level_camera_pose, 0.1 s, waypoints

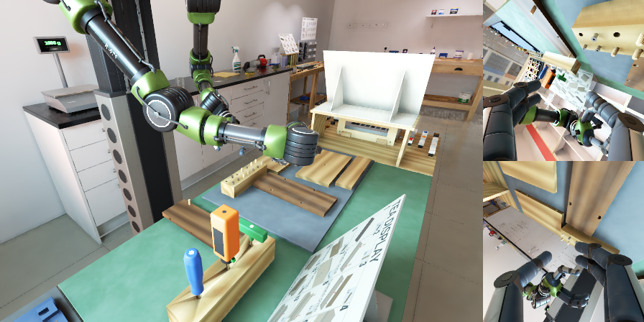R 126 348 740, -15 68 71, -38 63 -68, 35, tips 0 -26 145, 12 25 147, -12 25 147. L -43 367 801, 6 35 -93, 89 40 21, 68, tips 0 43 146, 12 -42 147, -12 -42 146. Base. Camera 534, -1 46 89, 100 1 0
R531587435485568571462563432035t500500500i500500500m500500500 L489592450506535407589540521068t500500500i500500500m500500500 B500500500

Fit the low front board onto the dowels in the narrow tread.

Rt500499500 L494591452517522404578556527069t500501500i500499500
